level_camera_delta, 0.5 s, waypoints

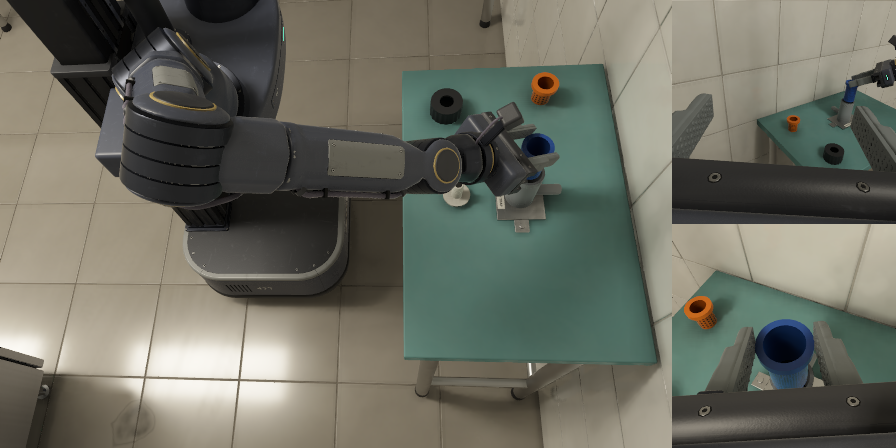R 216 730 429, 77 50 39, 45 0 -89, 45. L -50 540 945, 79 7 -61, -61 3 -79, 110. Base. Camera 1721, -10 91 40, 99 11 0

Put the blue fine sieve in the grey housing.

R502556498500500500496 L499499500500500500500 B500500500
